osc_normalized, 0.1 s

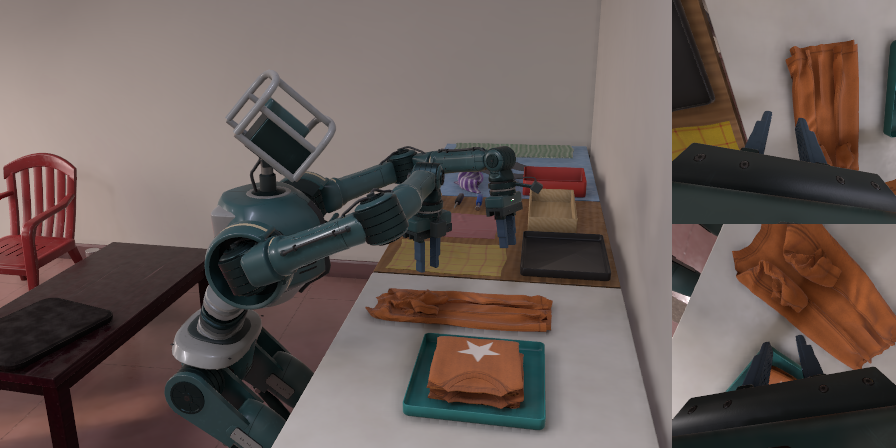R 386 45 156, 0 0 -100, 63 77 0, 34. L 564 257 145, 13 -16 -98, -42 -90 9, 34. Base. Camera 568 -1563 781, -23 92 -31, 97 23 -3

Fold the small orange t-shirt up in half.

[0.000, -0.004, -0.003, 0.000, 0.000, 0.000, 0.39, 0.000, 0.000, 0.000, 0.000, 0.000, 0.000, 0.38, 0.026, 0.049, 0.027]
